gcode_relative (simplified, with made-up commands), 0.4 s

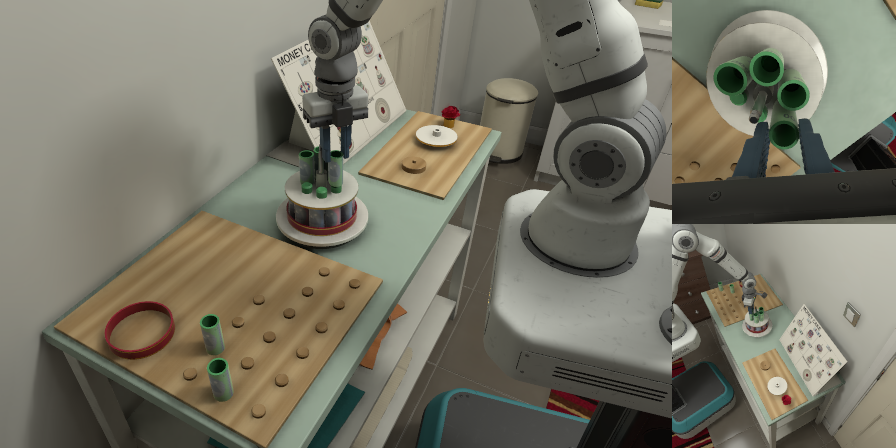R 513 -140 932, -1 0 -100, -77 -64 0, 27. Base. Camera 238 690 1447, 25 -75 -62, -95 -32 0

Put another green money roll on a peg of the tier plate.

G91 G1 X0.6 Y0.1 Z-17.0 A0.0 B0.0 C0.0 S24.3
